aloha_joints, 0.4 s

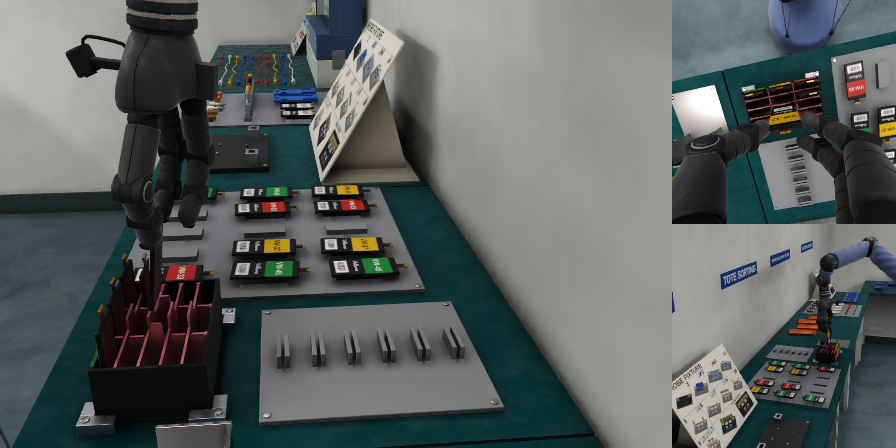R joints 136 63 -127 130 -82 23 87, 535 -388 174, -10 4 -99, 44 90 -1, 37, tips 0 -30 176, 15 31 178, -15 28 177. Torso joints 593. Camera 535 -1007 416, 25 89 -39, 96 -27 0
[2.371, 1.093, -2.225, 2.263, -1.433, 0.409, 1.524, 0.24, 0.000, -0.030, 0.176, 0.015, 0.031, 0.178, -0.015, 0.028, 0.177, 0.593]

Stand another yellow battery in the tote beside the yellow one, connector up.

[2.399, 1.097, -2.247, 2.292, -1.426, 0.429, 1.542, 0.14, 0.000, -0.026, 0.175, 0.015, 0.025, 0.176, -0.015, 0.026, 0.177, 0.592]
